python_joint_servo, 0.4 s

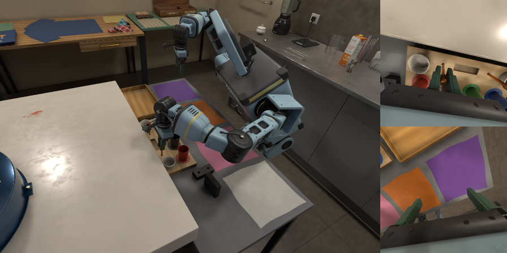R joints 16 134 41 115 133 -85 46, 419 -271 1007, 0 0 -100, 0 -100 0, 110. L joints 132 36 -84 84 89 -98 61, 614 221 885, 9 2 -100, 22 -98 0, 15. Torso joints 263. Base. Camera 726 918 1604, -25 -72 -65, -96 27 7
right.servo_j([0.288, 2.337, 0.724, 2.006, 2.321, -1.478, 0.808])
right.gripper.move(0.110)
left.servo_j([2.310, 0.625, -1.466, 1.464, 1.558, -1.707, 1.058])
left.gripper.move(0.015)
torso.move(0.263)
base.move(0.000, 0.000, 0.000)

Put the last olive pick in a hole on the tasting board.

left.servo_j([2.291, 0.630, -1.470, 1.473, 1.545, -1.691, 1.062])
left.gripper.move(0.009)
